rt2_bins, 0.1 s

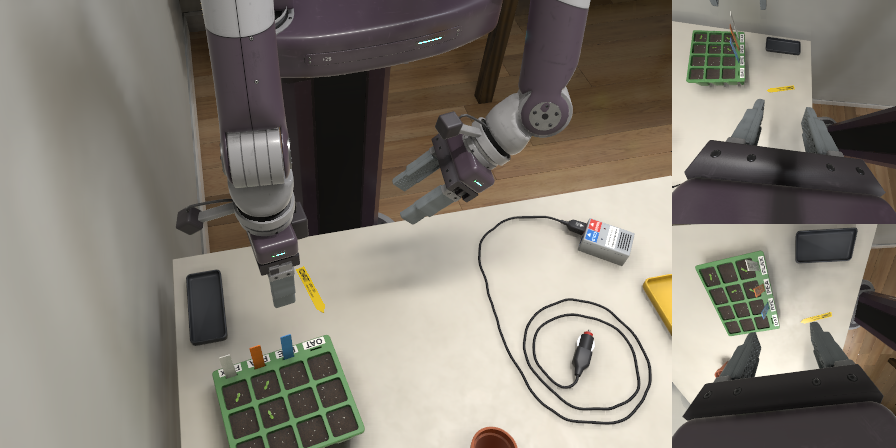R 433 -251 221, 1 0 -100, -100 -6 -1, 70. L 364 -36 223, -11 -70 -70, -99 17 -1, 54. Camera 866 -292 889, -58 17 -80, 29 96 0

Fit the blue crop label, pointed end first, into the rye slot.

0 128 128 128 128 128 128 64 128 128 128 128 128 128 109
